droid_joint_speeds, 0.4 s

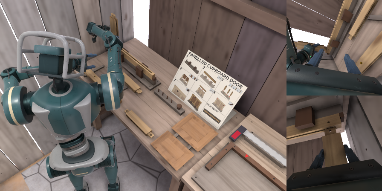R joints 102 11 -124 43 -111 80 -82, 706 -306 190, 38 -69 -62, 88 48 0, 60. L joints 76 20 -84 113 -150 45 -30, 454 -143 191, 50 -77 -40, -32 27 -91, 67. Torso joints 344. Base. Camera -730 -200 1170, 64 -14 -75, -21 -98 1

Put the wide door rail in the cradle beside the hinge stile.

[-0.04, -0.01, -0.01, -0.02, -0.01, -0.02, 0.03, 0.56, 0.00, 0.00, 0.00, 0.00, 0.00, 0.00, 0.00, 0.39, 0.000, 0.000, 0.000, 0.000]
